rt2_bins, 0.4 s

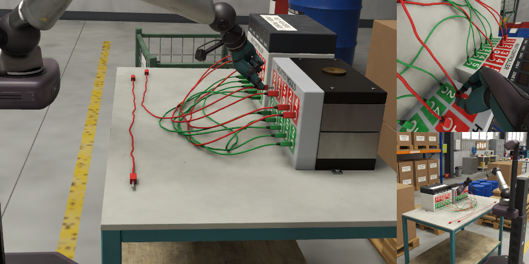R 720 -77 131, 66 -27 -70, 2 94 -34, 2, tips 16 34 124, 16 57 126, 6 45 63, -10 43 56, -22 42 51. Base. Camera 357 -1601 574, 12 93 -36, 99 -11 5

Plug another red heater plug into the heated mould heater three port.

0 141 126 129 128 128 128 255 128 128 127 128 128 128 128 128 128 128 128 128 128 128 128 128 128 128
